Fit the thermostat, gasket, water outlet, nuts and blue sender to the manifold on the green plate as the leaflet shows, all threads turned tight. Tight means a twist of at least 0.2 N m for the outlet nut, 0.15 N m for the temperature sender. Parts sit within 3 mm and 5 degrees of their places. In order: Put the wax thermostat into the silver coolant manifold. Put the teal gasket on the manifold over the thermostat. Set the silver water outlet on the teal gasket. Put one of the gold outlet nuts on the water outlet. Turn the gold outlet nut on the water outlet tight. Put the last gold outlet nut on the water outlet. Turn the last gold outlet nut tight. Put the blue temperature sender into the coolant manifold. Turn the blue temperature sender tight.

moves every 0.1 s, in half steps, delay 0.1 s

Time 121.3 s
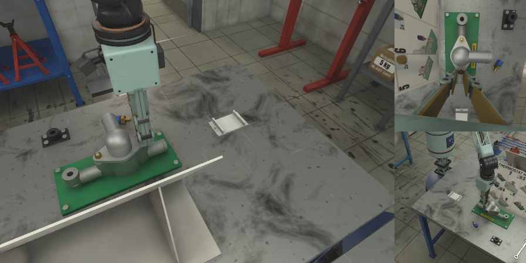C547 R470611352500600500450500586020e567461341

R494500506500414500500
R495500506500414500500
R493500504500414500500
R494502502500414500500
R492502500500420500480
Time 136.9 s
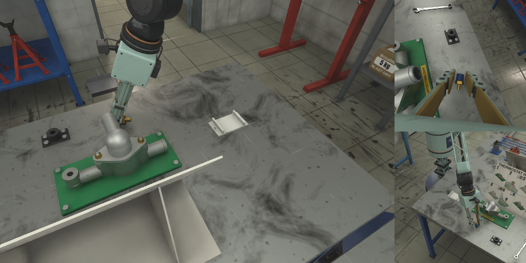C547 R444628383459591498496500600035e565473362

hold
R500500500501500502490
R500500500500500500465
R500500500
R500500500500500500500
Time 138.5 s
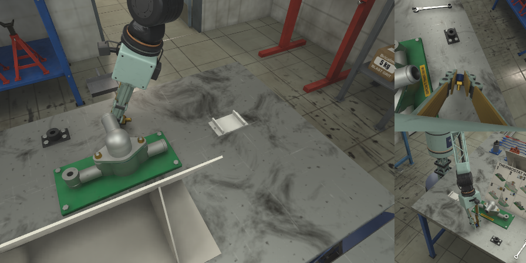C547 R444628383458591498496500600023e565473362

R504474501
R508462500500502500500
R511462501499508498500
R509474501499520498500
R507486502499530498500
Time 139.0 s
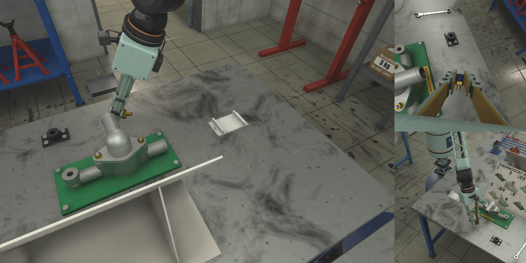C547 R446621383458591500502501600023e568466361

R507498502502534499500
R507502502502534499500
R507500504502534499500
R507502504501534498500
R507504502501536498500
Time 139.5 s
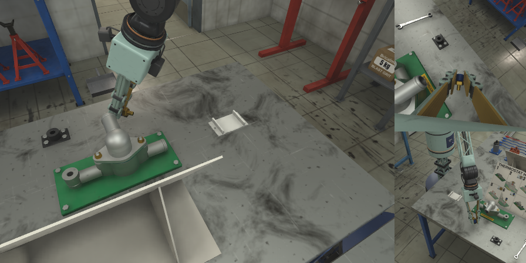C547 R448620384460591512531501595023e568465355

R507502502502538499500
R507502504504540499500
R507504504504542499500
R507504502504548499500
R507506504502552499500
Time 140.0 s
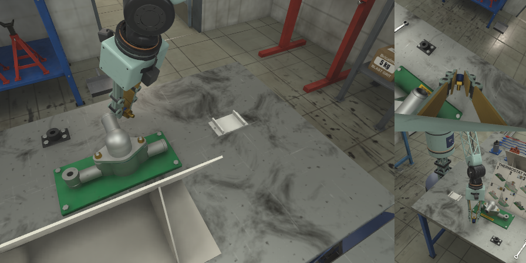C547 R450621385467591526563501577023e566467349

R510506505502556499500
R509506503502558499500
R509506503504558499500
R509508503503558497500
R509510503503558497500
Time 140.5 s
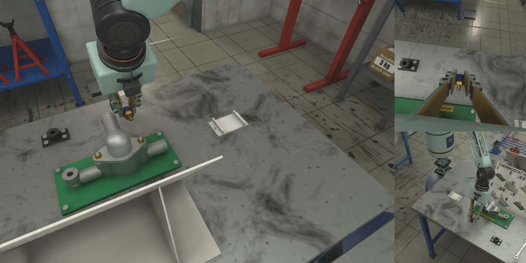C547 R452623386484591538593501537023e561476343

R509510501501558498500
R507510502502554499500
R507512504502550499500
R507514502502538499500
R502514501502526499500
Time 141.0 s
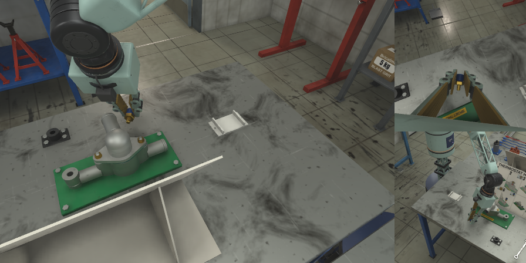C547 R454625386503591541600500492023e555492341

R502516499502514499500
R500518500
R501516502
hold
hold
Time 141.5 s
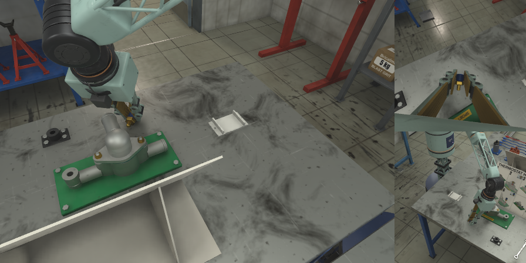C547 R455628387506591542599500486023e554497341

R500500500498500501518
hold
R500500500500500500500
hold
hold
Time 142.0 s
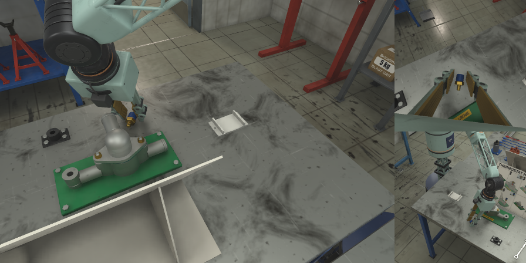C547 R455628386506591541599500486041e554497341

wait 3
R499488498
R498476494496500501509
R499470496482500503500
R501474504462500505500
R504480511445500506500
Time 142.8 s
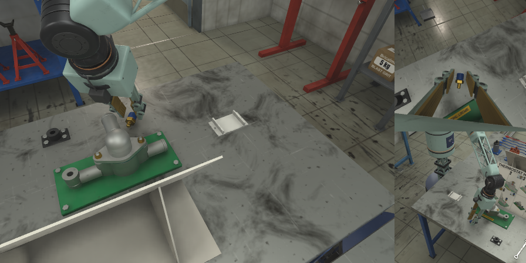C547 R454624385504593535599500487049e556491345

R502478514436500509500
R502482514430500509500
R501482516428500510500
R501482518424500511500
R501484518420500512500
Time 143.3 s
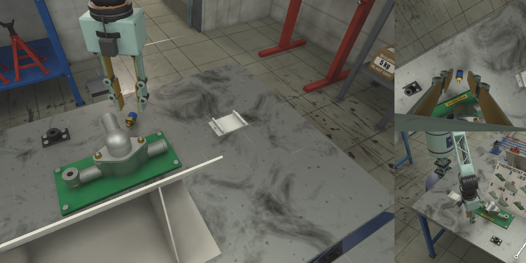C547 R455619389499599484599499487050e561493373

R500484521424500513500
R501490518436500511500
R503492516444500509500
R503500510456502507500
R503512503468502506500
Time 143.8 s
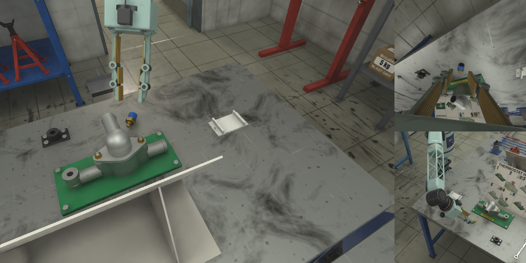C547 R455615393492578438599500487050e565523397

R503508495480500504500
hold
hold
hold
hold
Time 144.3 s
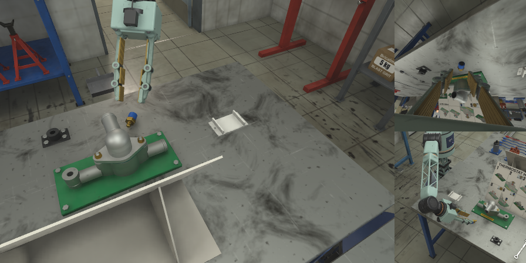C547 R455616393491571430599500487050e566531399

hold
R501508496498500501490
R500520492
R497536484
R498542480
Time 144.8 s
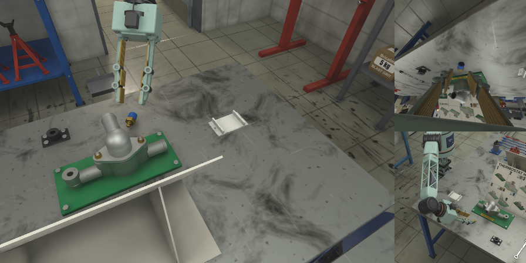C547 R455620392491570430599500487040e566534399

R498540480
R498530486
R498522492502502499500
R498516494
R499508496
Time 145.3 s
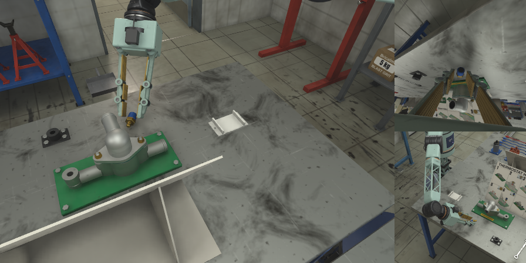C547 R455627388491570430599500486040e565536397

hold
hold
R501500502500500500460
hold
R500500500
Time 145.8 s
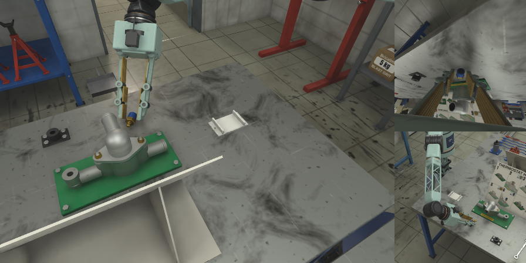C547 R455628388490571430599500486035e565536397

hold
hold
hold
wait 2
R500488500
R500474500501498504500
